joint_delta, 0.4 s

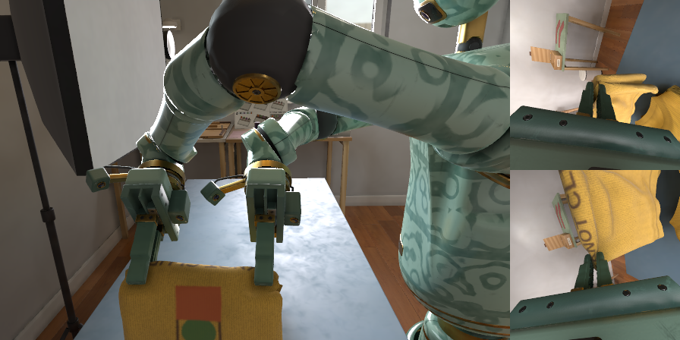R joints 91 -24 -89 65 114 -42 73, 346 368 230, -20 82 -53, 15 -51 -85, 8. L joints 125 33 -137 91 146 -146 -59, 485 410 232, -27 80 -54, 16 -51 -84, 8. Torso joints 282. Base. Camera 250 677 461, 30 -90 -30, -95 -31 -2

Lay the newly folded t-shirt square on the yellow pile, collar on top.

R493501504500492497500499 L484501505497487507502499 B500500500
